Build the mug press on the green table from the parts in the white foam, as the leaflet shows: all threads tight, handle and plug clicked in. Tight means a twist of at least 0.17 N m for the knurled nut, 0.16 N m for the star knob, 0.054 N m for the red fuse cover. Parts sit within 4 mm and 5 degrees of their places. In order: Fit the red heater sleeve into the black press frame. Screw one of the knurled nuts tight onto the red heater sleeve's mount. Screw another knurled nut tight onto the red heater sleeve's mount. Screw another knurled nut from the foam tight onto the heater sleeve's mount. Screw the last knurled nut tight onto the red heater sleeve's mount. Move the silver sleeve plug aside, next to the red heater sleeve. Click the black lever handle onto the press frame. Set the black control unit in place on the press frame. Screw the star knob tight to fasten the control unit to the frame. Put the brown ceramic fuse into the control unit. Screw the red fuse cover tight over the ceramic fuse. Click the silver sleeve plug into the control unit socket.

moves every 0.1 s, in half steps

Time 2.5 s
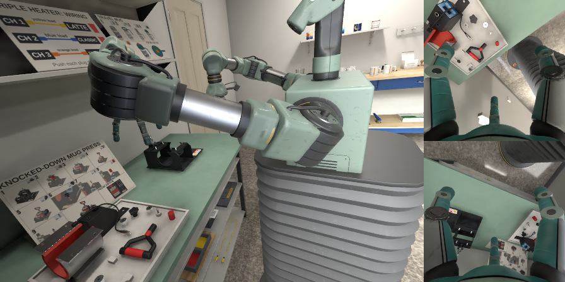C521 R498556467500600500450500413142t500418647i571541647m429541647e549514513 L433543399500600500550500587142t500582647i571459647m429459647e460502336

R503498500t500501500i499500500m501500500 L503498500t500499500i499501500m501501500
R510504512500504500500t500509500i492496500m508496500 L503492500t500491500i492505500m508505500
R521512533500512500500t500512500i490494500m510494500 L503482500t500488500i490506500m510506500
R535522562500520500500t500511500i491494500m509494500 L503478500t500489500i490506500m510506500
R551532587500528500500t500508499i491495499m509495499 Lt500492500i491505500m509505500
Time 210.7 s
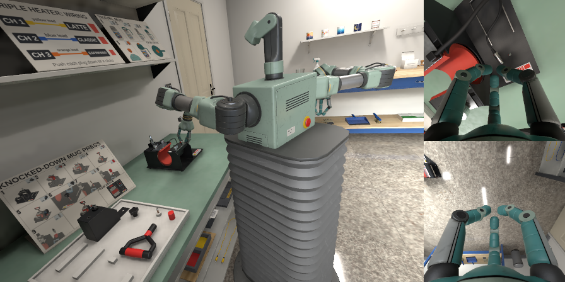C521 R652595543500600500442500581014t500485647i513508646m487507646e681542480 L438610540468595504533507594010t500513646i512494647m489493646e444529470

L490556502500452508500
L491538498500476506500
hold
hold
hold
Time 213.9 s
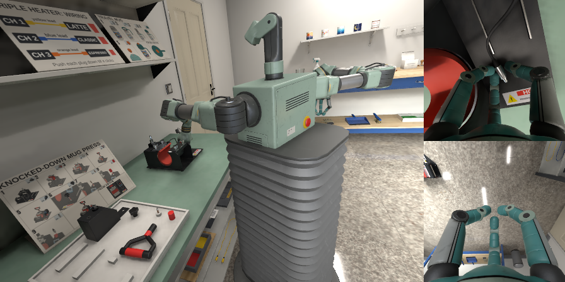C521 R652595544500600500442500581014t500485647i513508646m487507646e681542480 L433627540471596503528505596013t500529646i507496647m493496647e445543472

Lt500496500i497502499
Lt500496500
Lt500495500
Lt500491497i486507491m513507492
Lt500482492i474513481m524513481
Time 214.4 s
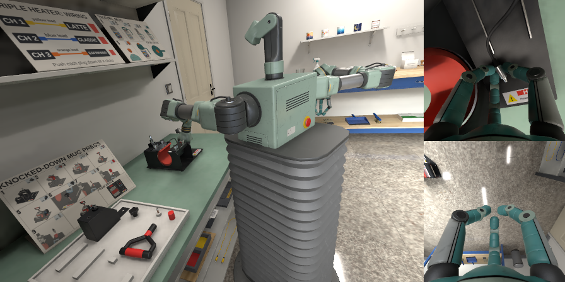C521 R652595544500600500442500581014t500485647i513508646m487507646e681542480 L433627539471596503528505596009t500524647i507498648m495497647e445543472

Lt500475486i466518469m532518470
hold
Lt500481491i472514478m526514479
Lt500483492i473513479m525514480
Lt500484493i475513481m524513482
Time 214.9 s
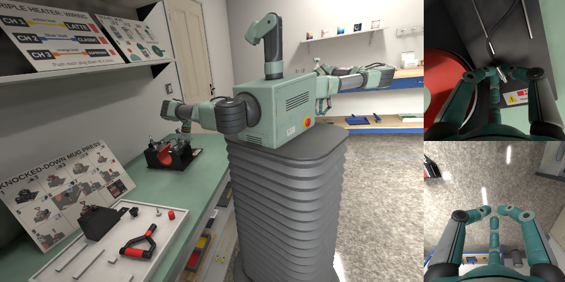C521 R652595544500600500442500581014t500485647i513508646m487507646e681542480 L433627539470595503528505596006t500523645i505499647m495498646e445543472

hold
Lm524513481
L501486496t500480490i471515476m528515476
L501464496t500481491i472514478m527515478
L508436497503502500500t500483493i475513481m524513481
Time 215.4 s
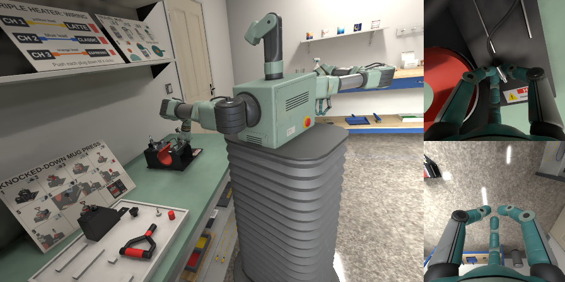C521 R652595544500600500442500581014t500485647i513508646m487507646e681542480 L433624539470595503528505596006t500523646i506499647m496498647e444542472

L521416495504502498500
L539402487506502497500
L554392479507504498500t500483492
L564388466507510498500
L566390449504522498500t500482491i473513479m526514479
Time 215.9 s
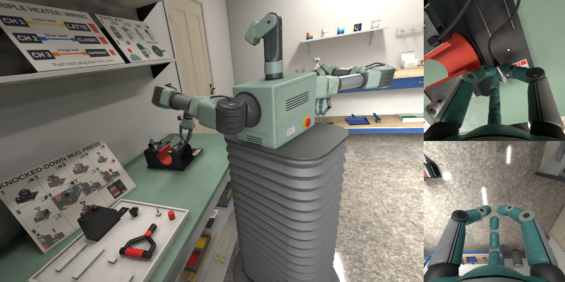C521 R652595544500600500442500581014t500485647i513508646m487507646e681542479 L443604536472595509532501595006t500523646i506499647m496498647e441526467

L560398431501532499500t500479490i470515476m528515476
L550404416501538499500t500477488i468516472m531517473
L521416411491538495500t500476487i467517470m532517471
L482432416473530489500
L443452426455522484500
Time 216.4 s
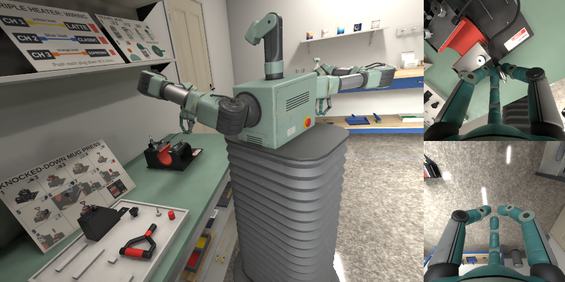C521 R652595543500600500442500581014t500485647i513508646m487507646e681542480 L448586519477597508554506584005t500522645i505499647m496498646e435510453

L408468438445516480500
L401488451445512477500
L412508463449510475500
L437530475458508475500
L461550486463508475500
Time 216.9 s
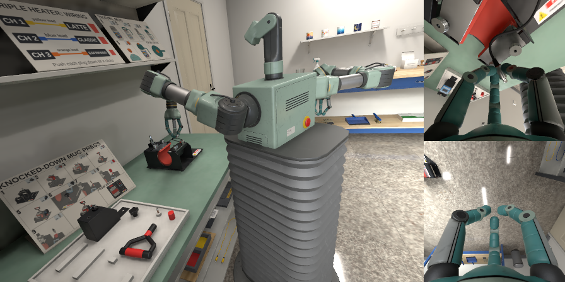C521 R652595544500600500442500581014t500485647i513508646m487507646e681542480 L432586510492597476562524574005t500522645i505499647m496498646e437510456

L491554489474506479500
L518548486
L537536480497502500500t500482492i472514478m526514479
L547528472509500511500t500484493i475512481m524513482
L548522468521498522500m524513481
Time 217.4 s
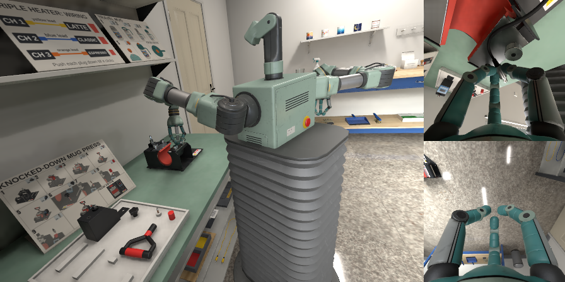C521 R652595544500600500442500581014t500485647i513508646m487507646e681542479 L435596507496594467565527571006t500523646i506499647m495498647e437517460

L547520467530496530500
L544520467537498534500
L538516470543504536500
L533516473543508536500
L531514474543510536500
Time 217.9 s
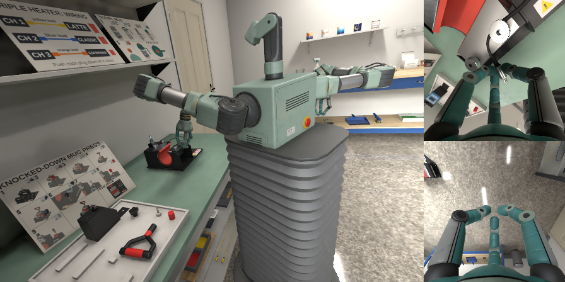C521 R652595543500600500442500581014t500485647i513508646m487507646e681542480 L443600502471595494560523576006t500523646i506499647m495498647e431513449

L530514473541510535500e495500490
L528516472541510535500
L524512476532510527500t500482491i473513479m526514479
L515506484521506516500t500479490i470515476m528515476
Lt500481490i472514477m527515477
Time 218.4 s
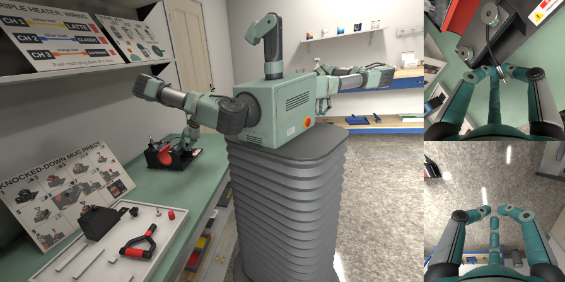C521 R652595544500600500442500581014t500485647i513508646m487507646e681542480 L447603498453586518561517577006t500523646i506499647m496498647e431512449

Lt500483492i474512480m524513481
hold
hold
Lt500514500i505495500m494496500
Lt500513499
Lt500511498
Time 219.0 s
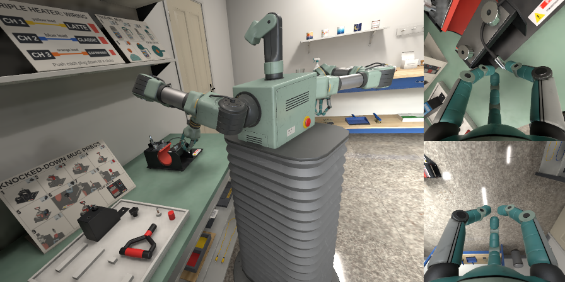C521 R652595544500600500442500581014t500485647i513508646m487507646e681542480 L447603498453586519561517577018t500533645i509496647m492496646e431512449

Lt500511499i502497500
Lt500505501
Lt500502502
Lt500498502
hold
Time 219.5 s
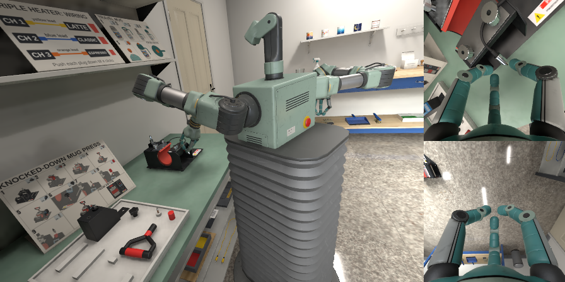C521 R652595544500600500442500581014t500485647i513508646m487507646e681542480 L447603498453586519561517577024t500538646i510494647m490494647e431512449

hold
hold
hold
L500476497
L500454497
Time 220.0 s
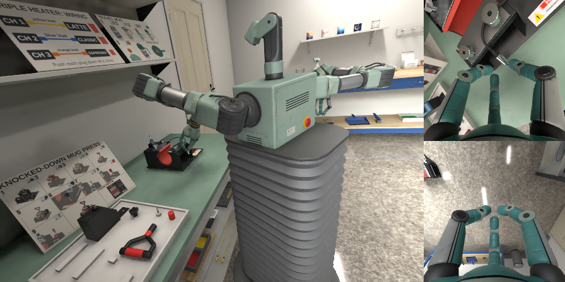C521 R652595544500600500442500581014t500485647i513508646m487507646e681542480 L447601498453586519561517577024t500537646i510494647m490494647e431512449

L500436497
L500436497
L500454497
L500474497
hold
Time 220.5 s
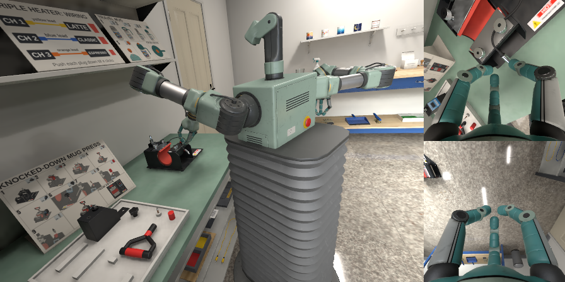C521 R652595543500600500442500581014t500485647i513508646m487507646e681542480 L447592498453586519561517577024t500537646i510494647m490494647e432505445

hold
L500498497
hold
L499494489500494500500t500496500i519489500m482489500
L496486475499482499500t500498500i521488500m480488500
L489486447496462496500
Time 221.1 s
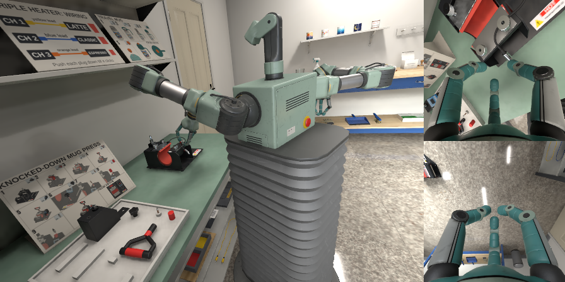C521 R652595544500600500442500581014t500485647i513508646m487507646e681542480 L446591496452586515557517581045t500535646i525486647m476486647e432504444

L479496413494436492500
L473506387491414489500
L471512371488404489500
L470514367488400489500
L470514367488400489500
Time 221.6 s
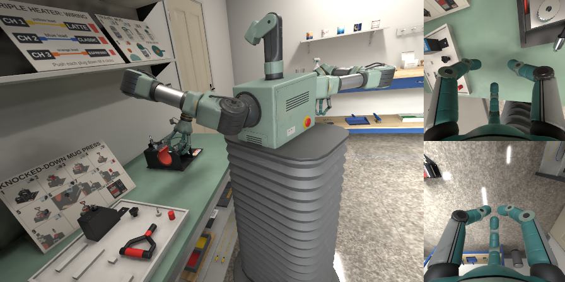C521 R652595543500600500442500581014t500485647i513508646m487507646e681542480 L441593471460590481500521598054t500535646i531483647m470483647e427507435

L468516366492400488500
L468516366497400486500
L468514363499400486500
L468514363501400484500
L468514363501400484500e487568318
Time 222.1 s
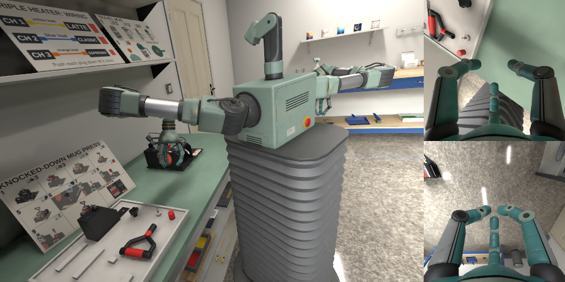C521 R652595543500600500442500581014t500485647i513508646m487507646e681542480 L435596443493592461437526573054t500535646i531482647m470483647e418517407

L468516363504400484500e505584307
L467516361505400486500e527592298
L466516359508400488500
L468516357511400491500
L471516357512400492500
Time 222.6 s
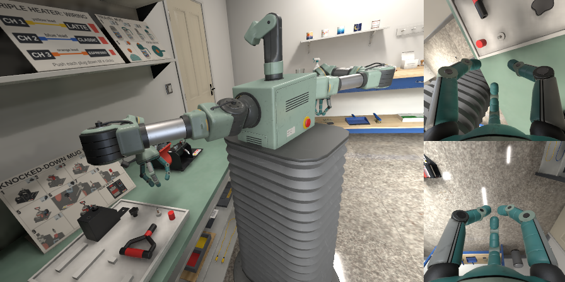C521 R652595543500600500442500581014t500485647i513508646m487507646e681542480 L428600414528593475406532514054t500535646i531482647m470483647e424535364

L472516358512400492500
R501498499 L472516358512402492500
L472516358513402495500
L473516357511402499500
L476514357511400502500e631572419
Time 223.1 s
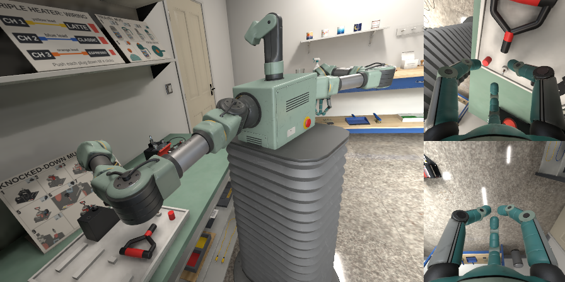C521 R652595543500600500442500581014t500485647i513508646m487507646e681542480 L423604385537592511421538451054t500535646i531482647m470483647e449555334

L476514357512400505500e626570436
L476514360513400506500e617564452
L476516360512402508500e606562467
L480522379510416507500
L486532414507440504500
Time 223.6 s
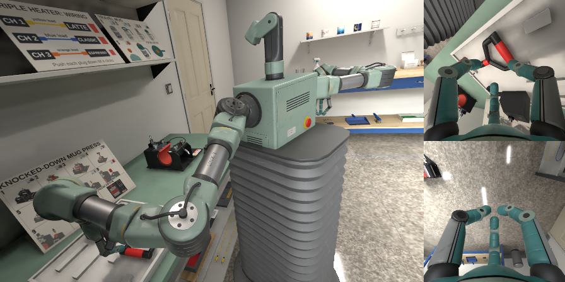C521 R652595543500600500442500581014t500485647i513508646m487507646e681542480 L417607358516591539468542415054t500535646i531482647m470483647e473569323

L492532452503466503500
hold
hold
hold
hold
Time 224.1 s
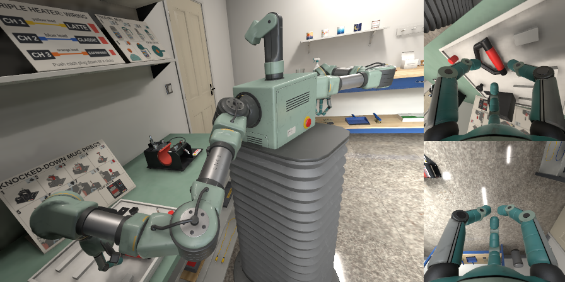C521 R652595543500600500442500581014t500485647i513508646m487507646e681542480 L416611354511591541476542413054t500535646i531482647m470483647e478573323

L500498500500500500500
hold
L500510506
L501528517
L503544524500502500500
L504550525
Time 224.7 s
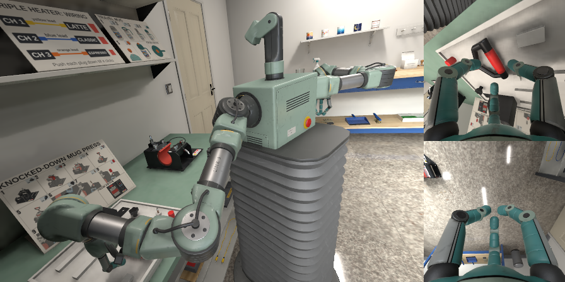C521 R652595543500600500442500581014t500485647i513508646m487507646e681542480 L416615356511591541476542413054t500535646i531482647m470483647e478575324

L504550525
L505548524e508526510
L505538518e507518507
L503522511
hold
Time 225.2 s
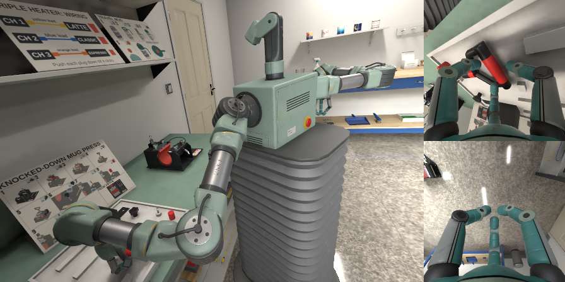C521 R652595543500600500442500581014t500485647i513508646m487507646e681542480 L417624360511591540475542413052t500532645i531482647m470483647e479580326

Lt500504502
hold
L501506501t500506502
Lt500500502i496502500m504502500
Lt500491502i489506500m511506500
Lt500491501m511506500
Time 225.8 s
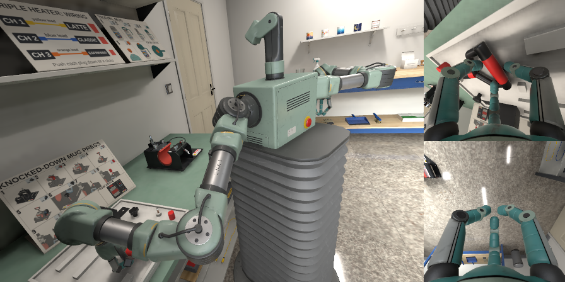C521 R652595543500600500442500581014t500485647i513508646m487507646e681542480 L417624360511591540475542412039t500526646i525485647m475486647e479580326

Lt500497501i493504500m507504500
Lt500495498i491506496m509506496
Lt500486493i480512489m520512488
L500496500t500478488i472517481m528517481
L500474500t500478488i477516484m522516484
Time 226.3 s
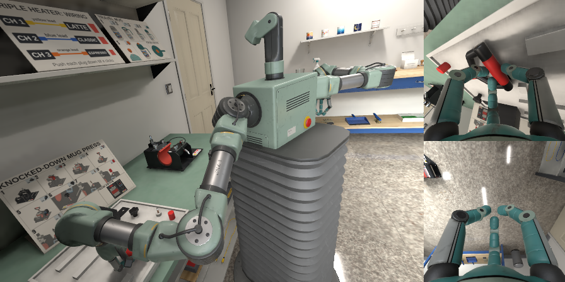C521 R652595543500600500442500581014t500485647i513508646m487507646e681542480 L417624361511591541476542413018t500522645i509488641m491488642e479580326

L499446504499500501500t500475487i483518487m516517488
L496420529493508505500t500477489i493517494m507518493
L493408558486516506500t500478489i495517494m506518493
L487414594479526511500i497518495m504518494e428456510
L484430618472532513500t500480491i501517496m500517495e409456523
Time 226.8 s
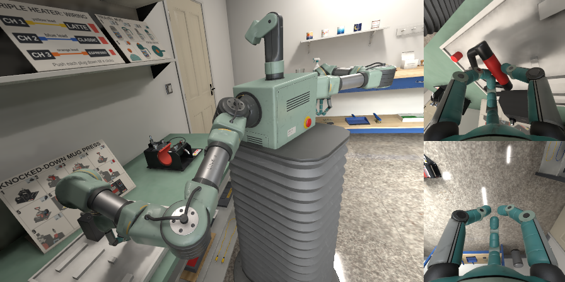C521 R652595543500600500442500581014t500485647i513508646m487507646e681542480 L416609370511594532465533412015t500522645i506489642m494489642e473573325

L481442631470536516500t500482492i504516497m497516497e393456538
L479448635470538516500t500483493i507515498m494515498e381442548
L481448637470538516500t500484493i508513499m492513499e373430563
L482448635471538517500t500485494i508511500m492511500e372406573
L485446635473538521500t500489496i493503496m507504496e377388585
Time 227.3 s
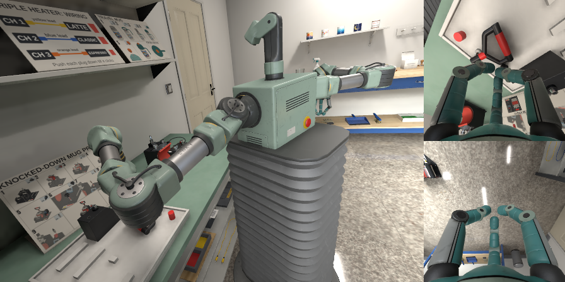C521 R652595543500600500442500581014t500485647i513508646m487507646e681542480 L411598398504600507439508421009t500509640i515501642m486501642e448559336

L486450634476538524500t500511506i503489505m496489505e387382595
L486450634477538525500
L486450634479538526500i508493505
L489456617483534525500e430396615
L494472575489522517500e460432577
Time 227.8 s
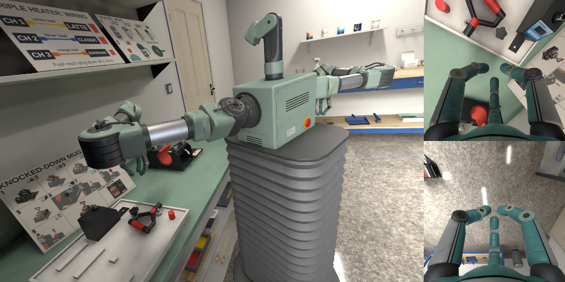C521 R652595543500600500442500581014t500485647i513508646m487507646e681542480 L408588425485598491421483441024t500521646i517490647m483490647e427535359

L497486533e483470536
hold
hold
hold
hold
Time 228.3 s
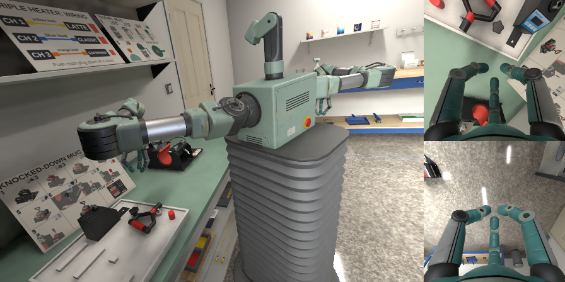C521 R652595543500600500442500581014t500485647i513508646m487507646e681542480 L407587427483598490421480443025t500521647i518490647m483490647e425531363

L500498497m499499500
L502502483505496494500t500509500i508495500m492495500
L500506462509492487500t500511500i510494500m490494500
L498522431516486477500
L496538407524480468500
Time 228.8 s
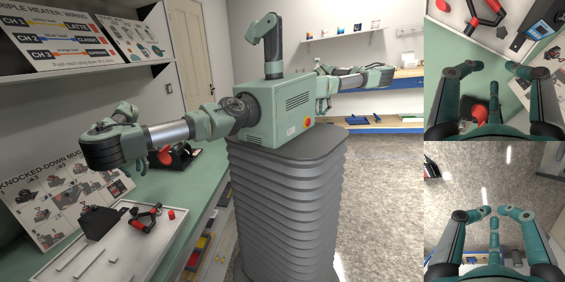C521 R652595543500600500442500581014t500485647i513508646m487507646e681542480 L407590421492600496422491438045t500531647i527485647m474485647e428536357

L496550388529476462500
L496556383532474462500
L497558381532474462500e583588421
L496558383534474463500e580580435
L497558384535474464500e575568447
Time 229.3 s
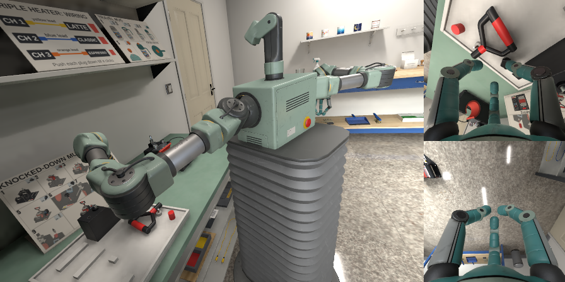C521 R652595543500600500442500581014t500485647i513508646m487507646e681542480 L407601400517597518436524427047t500532647i528484647m473484647e444555338

L498556390535476467500e567554459
L502556415527482476500
L500552446516488485500
L500536476
hold
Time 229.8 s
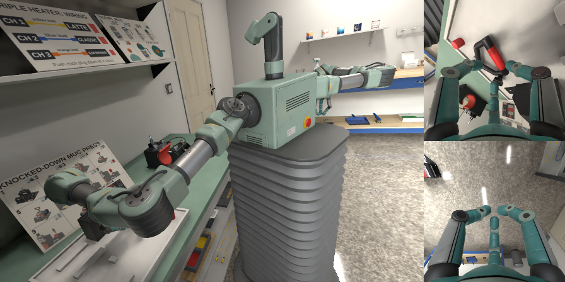C521 R652595543500600500442500581014t500485647i513508646m487507646e681541480 L407612384529588538451548427047t500532647i528484647m473484647e453563333

L501504499
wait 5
L501498501
hold
hold
L501498501
hold
hold
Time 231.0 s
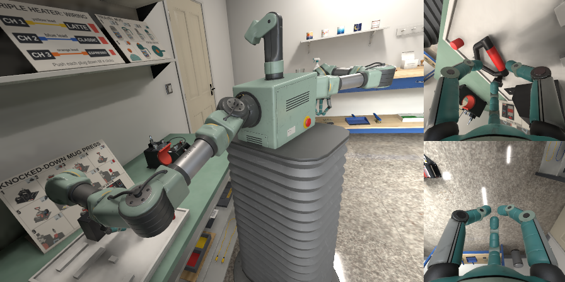C521 R652595543500600500442500581014t500485647i513508646m487507646e681541480 L407613384529588537452547426047t500532647i528484647m473484647e453563333

L509516511500500506500
L516534518500498508500
L519544523499498507500
L518542522e517536502
L515540519500500503500
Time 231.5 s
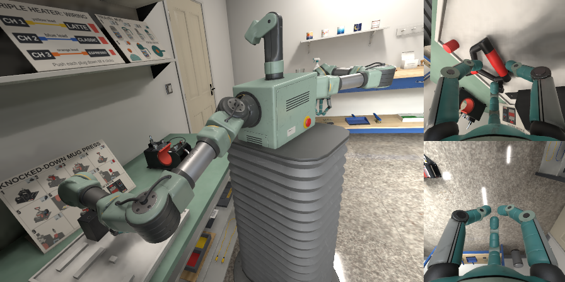C521 R652595543500600500442500581014t500485647i513508646m487507646e681541480 L409619387526589537450545426047t500532647i528484647m472484647e456568333

L512536516
L509524511
L506512505
hold
Lt500503501
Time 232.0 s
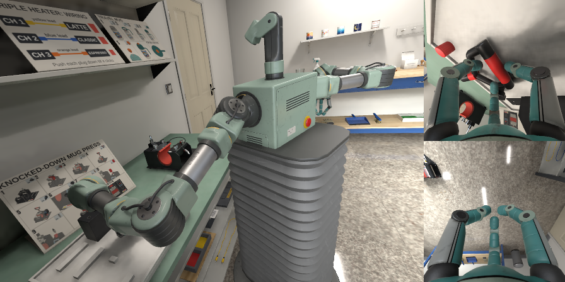C521 R652595543500600500442500581014t500485647i513508646m487507646e681541480 L411624390524590537450544426046t500529646i528484647m472484647e457571333

hold
Lt500504502
Lt500491501i494504500m506504500
Lt500489502
Lt500490502
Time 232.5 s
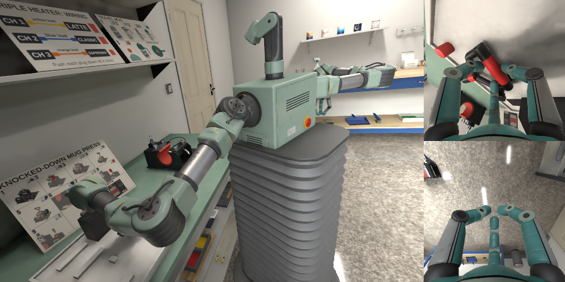C521 R652595543500600500442500581014t500485647i513508646m487507646e681541480 L411624390525590537450544426035t500521647i524485647m477487647e457571333

L500500500t500494502i496503500
Lt500495500i493506498m503502499
Li491509497m505505498
Li489512495m506507497
Li489514494m507509497
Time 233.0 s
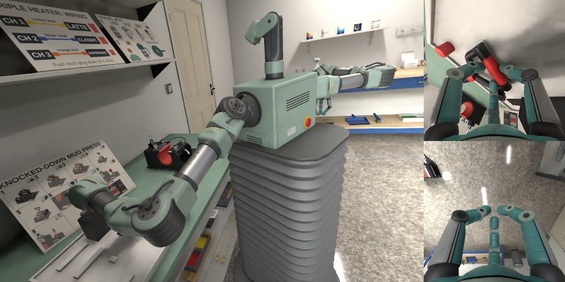C521 R652595543500600500442500581014t500485647i513508646m487507646e681541480 L411624390525589537450545426032t500520649i522486648m478486647e457571333

Li489515493m507510496
Li490515493m507510496
hold
hold
L500488497i500499499m499499500
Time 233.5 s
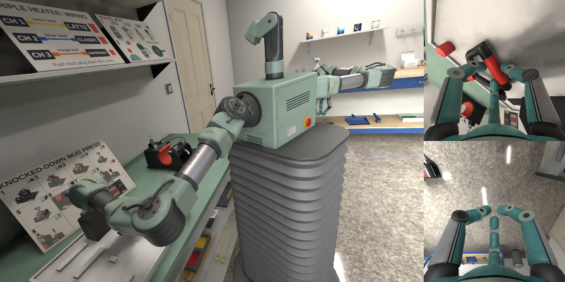C521 R652595543500600500442500581014t500485647i513508646m487507646e681541480 L411623390525589537450545426030t500522649i522488647m480488646e457571333

L500474497m497499500
L499460499i500498499m496498501
L500452500t500493499m496499501
L501452501t500495499i499502499m497501501
L503454500i499503500m500502500e496488499
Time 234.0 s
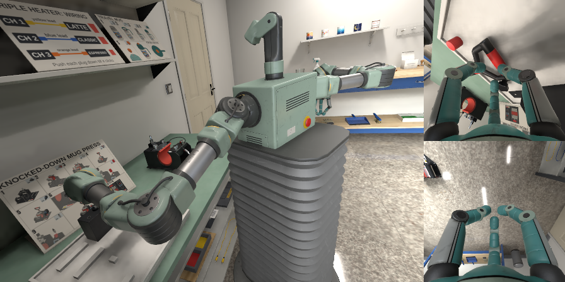C521 R652595543500600500442500581014t500485647i513508646m487507646e681541480 L411616390525589537450545426029t500515648i521487646m476487647e457568332

Li500502501m502501500
L500482500
hold
hold
hold
L501500501494498503500t500507499i498501500m503501500
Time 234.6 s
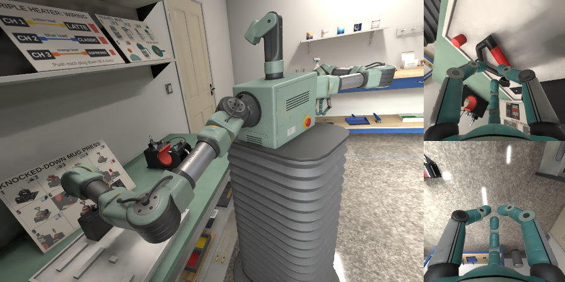C521 R652595543500600500442500581014t500485647i513508646m487507646e681541480 L411613390525589537450545426027t500515648i522488647m478488647e456567332

L502502504489498506500t500516499i505497500m496497500
L503504506485496511500t500516499i506496500m494497500
L503506506485496511500
L505506507484496512500
L503506506483498509500
